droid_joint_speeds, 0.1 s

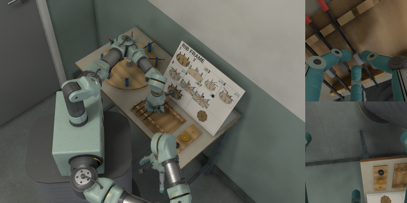R joints 93 35 -71 136 -120 128 147, 327 -132 225, 0 0 -100, 0 100 0, 142, tips 0 -82 147, 71 41 147, -71 41 147. L joints 57 62 -68 131 -145 115 -26, 359 287 44, 0 0 -100, 60 -80 0, 20, tips 0 18 146, 16 -9 147, -16 -9 147. Torso joints 325. Base. Camera 189 -698 1592, 9 55 -83, 100 -9 4

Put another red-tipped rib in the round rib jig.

[0.00, 0.00, 0.00, 0.00, 0.00, 0.00, 0.00, 0.00, 0.000, 0.000, 0.000, 0.000, 0.000, 0.000, 0.000, 0.000, 0.000, 0.00, 0.00, 0.00, 0.00, 0.00, 0.00, 0.00, 0.91, 0.000, -0.014, 0.000, -0.016, 0.010, 0.000, 0.023, 0.008, -0.008, 0.000, 0.000, 0.000, 0.00]
